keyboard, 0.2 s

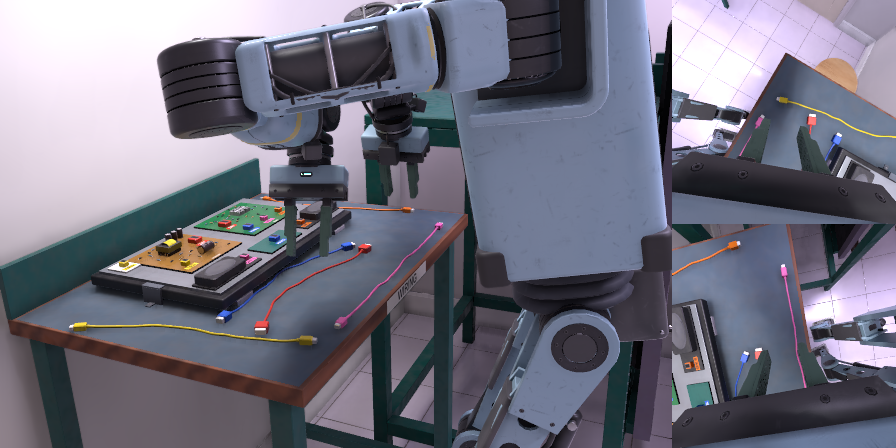R 104 359 1227, 11 96 26, 91 1 -41, 38. L -58 362 951, -6 91 -41, -99 0 16, 38. Base. Camera 1307, -1 32 95, 100 4 0

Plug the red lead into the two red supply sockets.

B 41 1 -0.2
